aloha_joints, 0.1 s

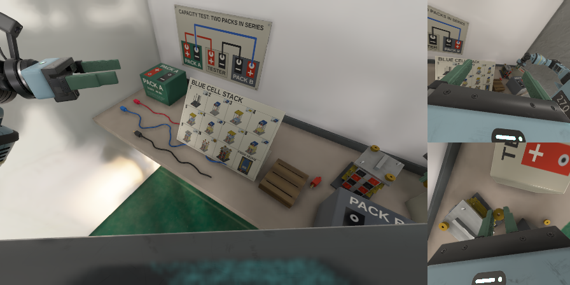R joints 93 95 -97 102 74 -76 -89, 319 -627 177, 4 -22 -97, -99 -15 -1, 22. L joints 44 47 -10 113 -66 58 -22, 455 192 455, 32 -94 -7, -92 -33 23, 110. Torso joints 512. Base. Camera 98 -3 634, 66 -2 -75, -4 -100 0
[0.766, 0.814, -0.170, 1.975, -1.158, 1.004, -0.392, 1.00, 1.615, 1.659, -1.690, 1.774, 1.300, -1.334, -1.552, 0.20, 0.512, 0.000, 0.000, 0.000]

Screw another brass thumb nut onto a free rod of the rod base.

[0.766, 0.813, -0.170, 1.975, -1.157, 1.004, -0.393, 1.00, 1.615, 1.537, -1.645, 1.645, 1.313, -1.333, -1.708, 0.11, 0.512, 0.000, 0.000, 0.000]
